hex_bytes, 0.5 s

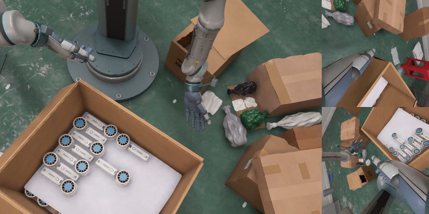R -115 749 521, 65 22 73, 27 83 -48, 0, tips 64 96 80, 23 89 110, 5 93 116, -14 87 111, -33 77 96. L 252 972 323, -31 20 -93, -55 -84 1, 26, tips 56 -104 74, 27 -140 93, 4 -150 97, -18 -142 92, -39 -120 81. Camera 1551, 13 92 37, 99 -14 0

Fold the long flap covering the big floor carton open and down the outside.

done
